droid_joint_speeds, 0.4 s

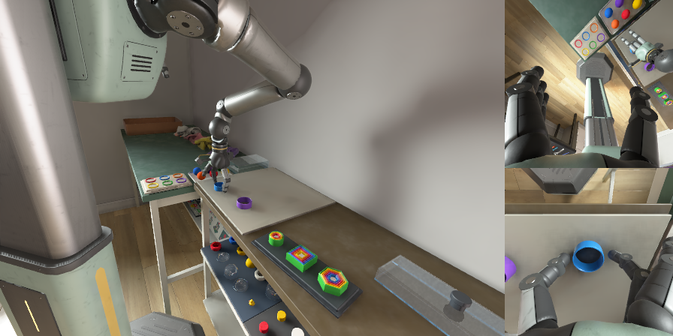R joints 64 35 -100 103 -69 -26 104, 415 -150 28, 1 1 -100, 64 77 2, 59, tips 0 -39 145, 23 102 129, 0 38 147, -23 103 129. L joints 140 31 -111 127 -68 37 -85, 394 116 441, 0 0 -100, 0 -100 0, 126, tips 0 76 145, 23 -74 147, 0 -74 147, -23 -74 147. Torso joints 853. Camera -372 -467 435, 91 21 -36, 24 -97 4

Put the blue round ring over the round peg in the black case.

[0.00, 0.02, 0.01, 0.00, 0.02, 0.01, -0.03, 0.57, 0.000, 0.009, 0.000, 0.000, 0.000, 0.000, 0.000, -0.011, 0.000, 0.000, 0.000, 0.000, 0.00, 0.00, 0.00, 0.00, 0.00, 0.00, 0.00, 0.00, 0.000, 0.000, 0.000, 0.000, 0.000, 0.000, 0.000, 0.000, 0.000, 0.000, 0.000, 0.000, 0.000]
